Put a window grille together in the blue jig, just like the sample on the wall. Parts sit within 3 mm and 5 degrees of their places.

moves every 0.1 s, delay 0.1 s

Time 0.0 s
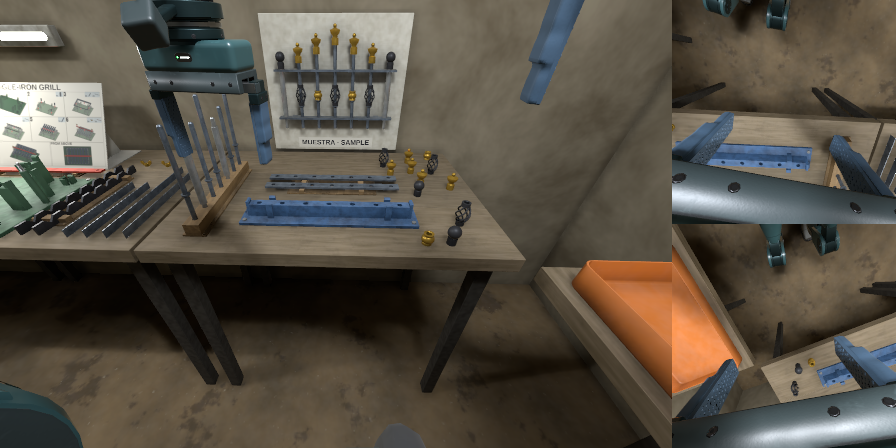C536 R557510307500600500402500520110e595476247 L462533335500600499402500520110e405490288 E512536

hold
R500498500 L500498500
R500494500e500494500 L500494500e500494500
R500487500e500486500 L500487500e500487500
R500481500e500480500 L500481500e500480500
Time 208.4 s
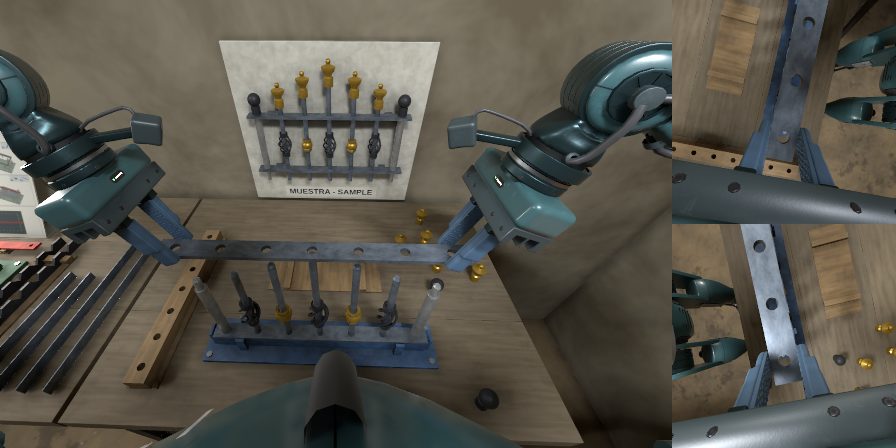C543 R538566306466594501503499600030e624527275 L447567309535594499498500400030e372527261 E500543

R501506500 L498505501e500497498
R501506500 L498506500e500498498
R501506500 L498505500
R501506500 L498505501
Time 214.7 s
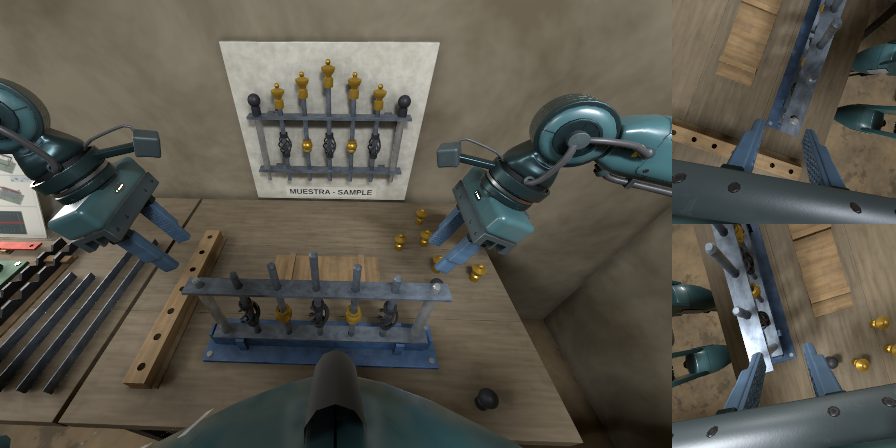C543 R542579321463593505513500599044e624533277 L440570315535594507518501402044e370529257 E500543

R509532542501510502500 L478477521501481499500
R509534540502510502500 L477476521501481499500
R509535539501510502500 L477476521501481499500
R509535540501510502500 L477477521501481499500
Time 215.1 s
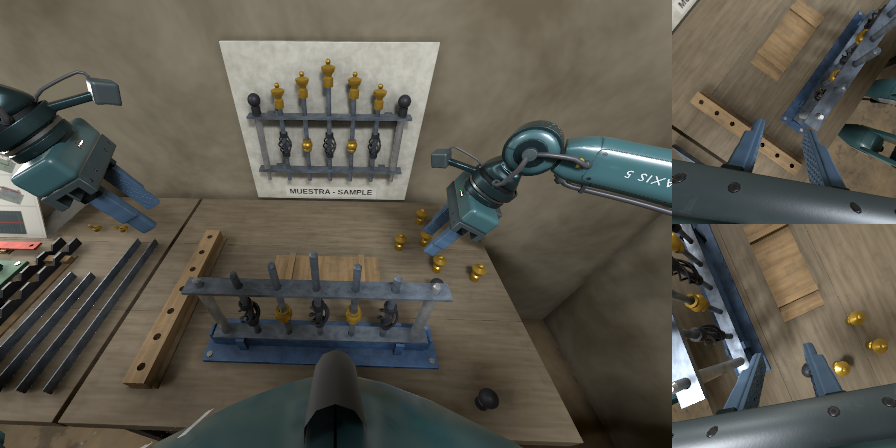C543 R546592339461592511527500596044e621537281 L430560324533593517544501410044e370528255 E500543

R508535540502510502500 L477476521501481499500
R508535540502510503500 L476476521501481499500e501491500
R509535540501510503500 L477476521502481499500
R509534539501510502500 L477476521501481499500
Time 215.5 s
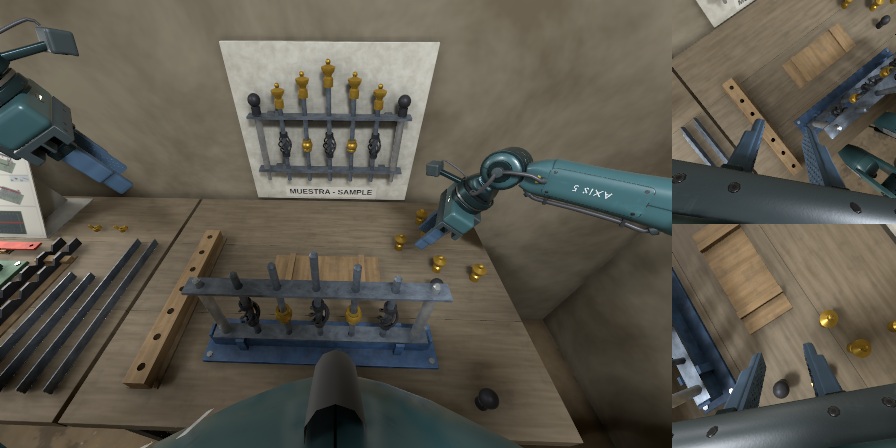C543 R549607356460590517541500591044e615544288 L420550332528592528568501426044e370525256 E500543

R507530535501509502500 L477477520501482499500
R506525530501507502500 L477477520501482499500
R505519522502505501500 L478479518501483499500
R503513515501504500500 L482483515501486499500
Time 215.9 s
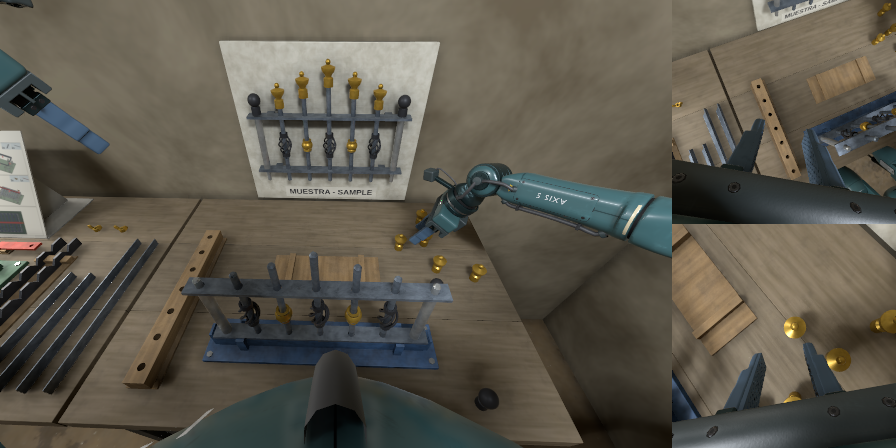C543 R552618368460589522550501587044e609550293 L411541341522591535584501446044e372522259 E500543

R501507508 L487487511501490500500
L492492507501493500500
L496496504
hold
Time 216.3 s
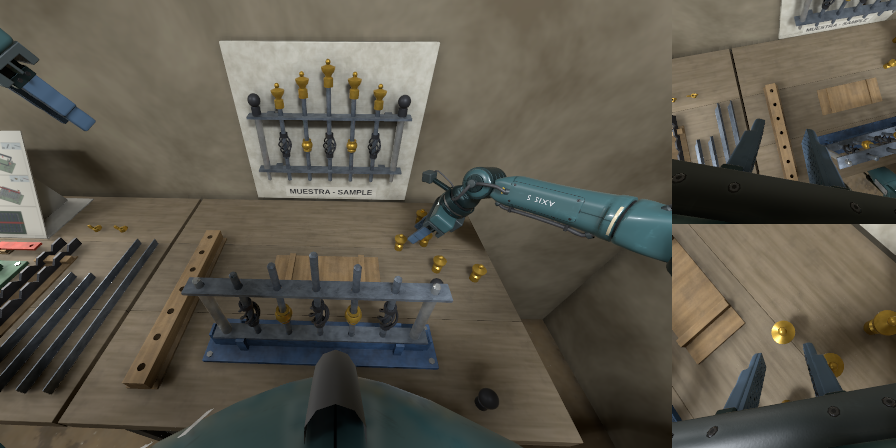C543 R552620370460589523551501586044e607551294 L406537344518591538590501456044e373520260 E500543

L500500500500500500500
hold
R500500500501500501507
R497503503
R492508506500500500500
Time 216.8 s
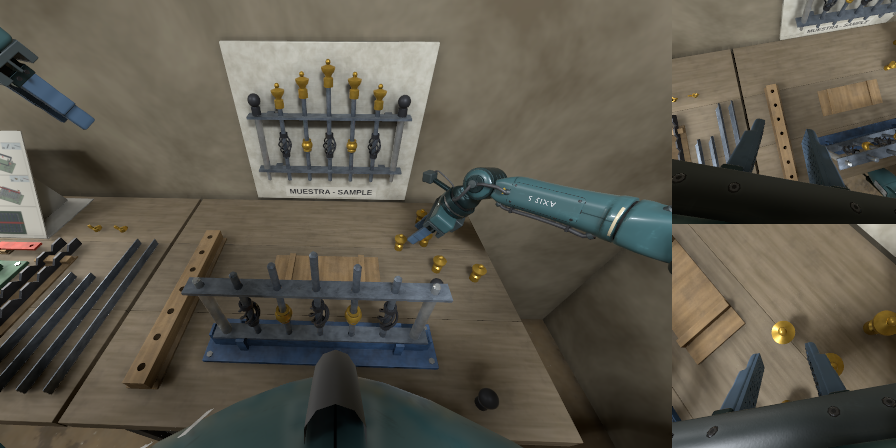C543 R552620371459588524552500586051e607552294 L406537344518591538590501456044e373520261 E500543

R487513508
R486516508
R489515507
R491513506
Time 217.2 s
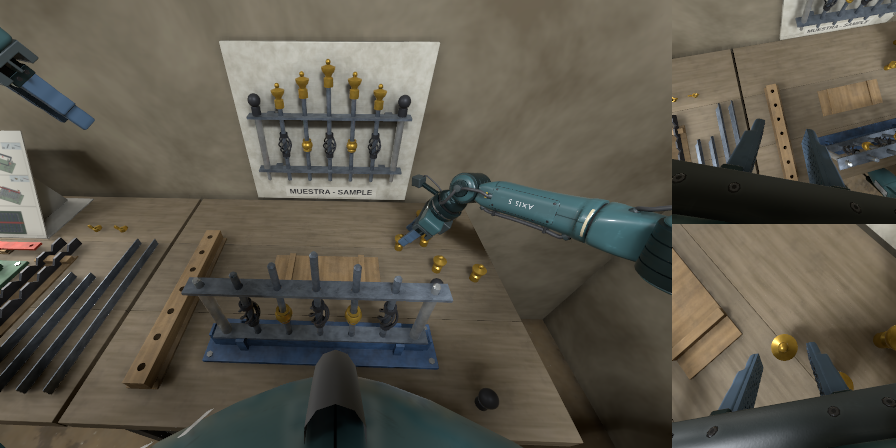C543 R547626374460588524551501586051e601555298 L406537344518591538590501456044e373520260 E500543

R493512504
R494511503
R497507502
hold
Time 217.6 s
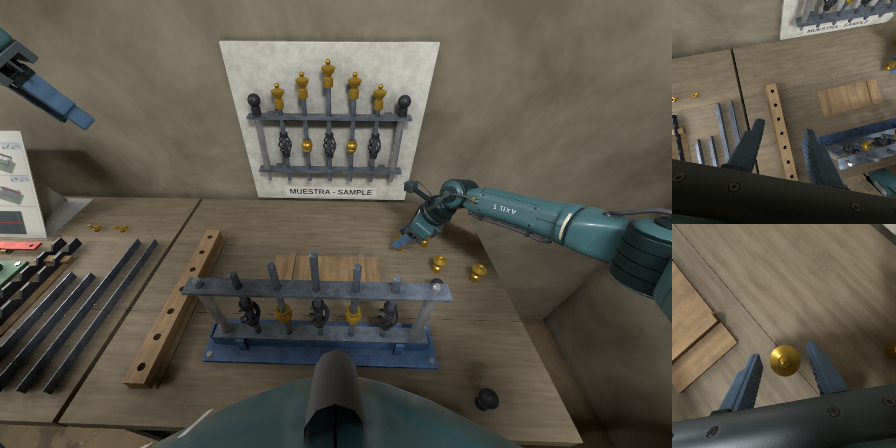C543 R544630375460588524551500586051e597558299 L406537344518591538590501456044e373520260 E500543

R500500500
hold
R500500500500500500460
R500500500500500500460
R500500500500500500460
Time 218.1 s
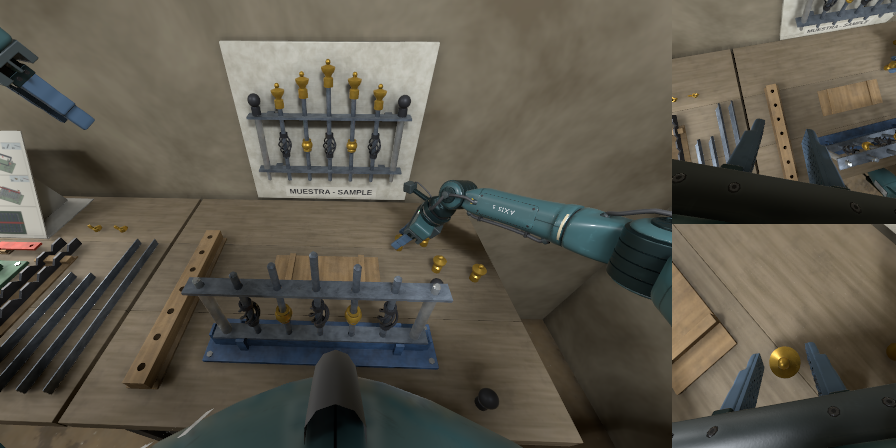C543 R544630375460588524551500586039e597558299 L406537344518591538590501456044e373520260 E500543

R500500500500500500461
hold
hold
hold
R500493500e502493501
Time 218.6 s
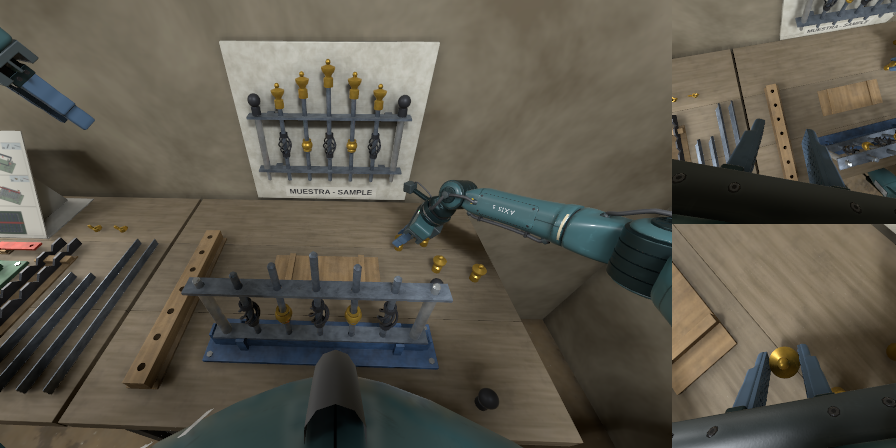C543 R544630375460588524552500586032e597558299 L406537344518591538590501456044e373520260 E500543

R499484500
R495472496
R490465490
R481464482
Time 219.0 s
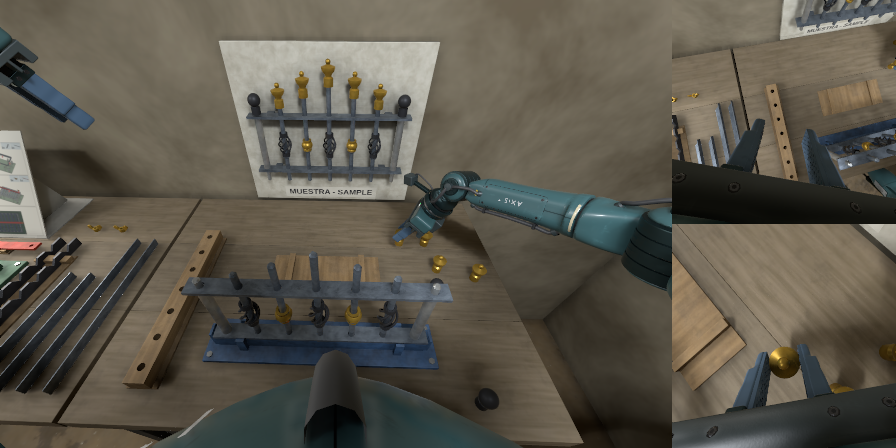C543 R542621373460588524552500586032e601551299 L406537344518591538590501456044e373520260 E500543

R473466474
R468469469
R467469468
R467470469
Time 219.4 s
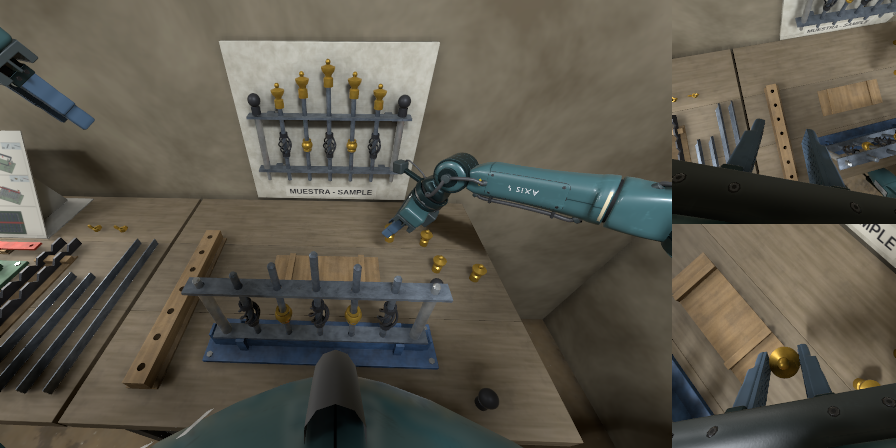C543 R530607361460588524551500586032e604543298 L406537344518591538590501456044e373520260 E500543

R467469469
R467470469
R466469469e491479506
R466469469e487478508
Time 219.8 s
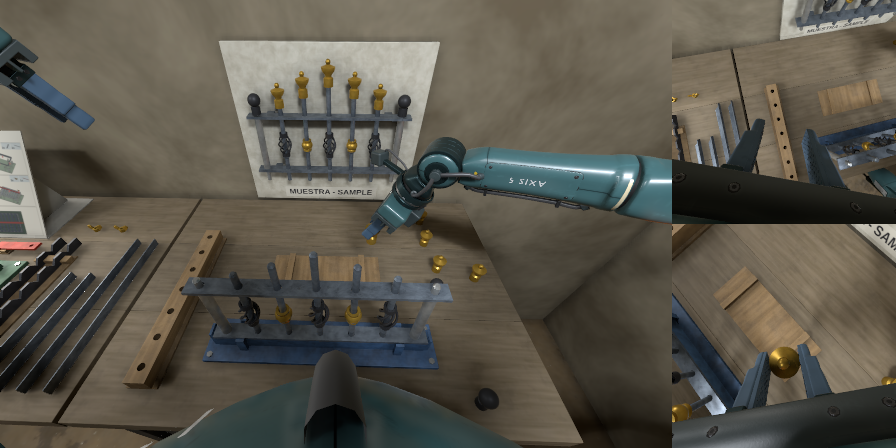C543 R516594348460588524551500586032e602536299 L406536344518591538590501456044e373520261 E500543

R467470469e486482508
R467470469
R467470469
R467469469500500500500
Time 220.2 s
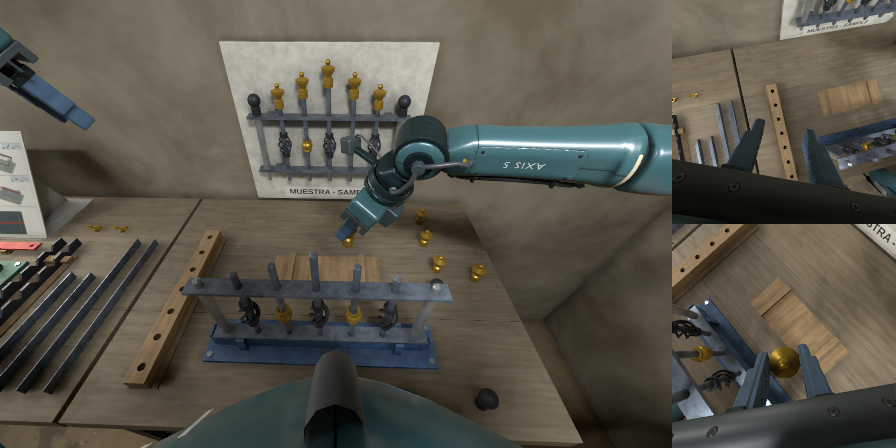C543 R502581335460588524551500586032e596528303 L406537344518591538590501456044e373520260 E500543

R467469469
R467470469
R467470469
R467470469
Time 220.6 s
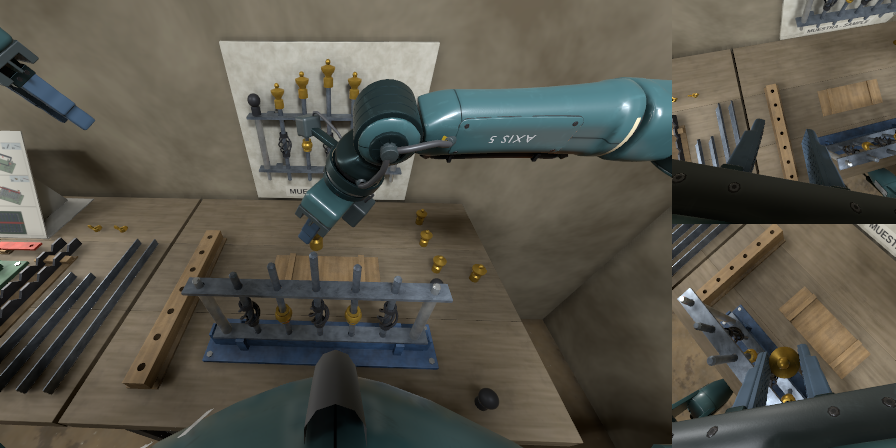C543 R488569322460588524551500586032e584520306 L406537344518591538590501456044e373520260 E500543

R467470469500500500500e466473502
R466473468
R466478468
R473497474
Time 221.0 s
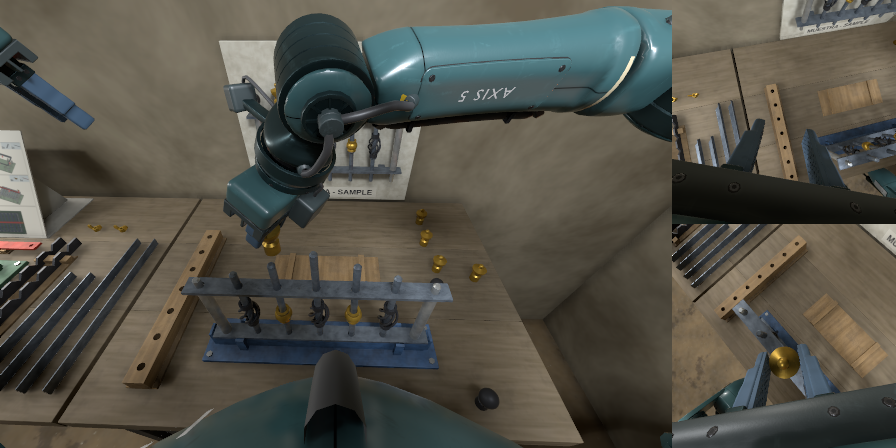C543 R474557308460589524551500586032e569509307 L406536344518591538590501456044e373520261 E500543

R483517484
R492525493
R497520497
R500511499
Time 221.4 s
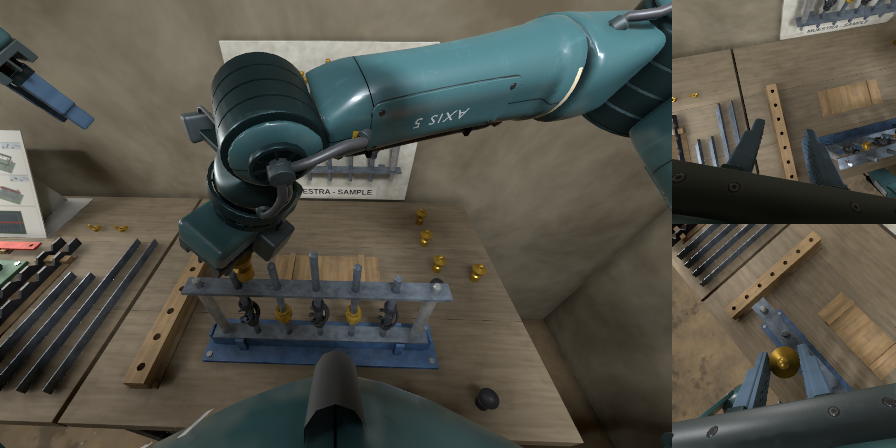C543 R469565303460588524551500586032e563511308 L406536344518591538590501456044e373520260 E500543

hold
hold
hold
R495499504
R489499508
